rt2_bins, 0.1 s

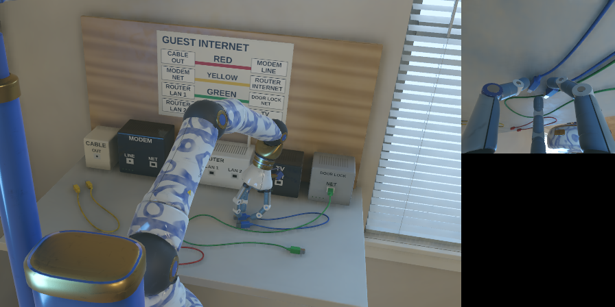R 574 -121 29, -19 23 -95, -93 -35 10, 34, tips 0 -25 147, 22 13 146, -21 13 146. Base. Camera -609 -237 848, 87 12 -47, 16 -99 4

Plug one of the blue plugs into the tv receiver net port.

0 128 129 126 128 128 128 195 128 128 128 128 128 128 128 128 128 128 128 128
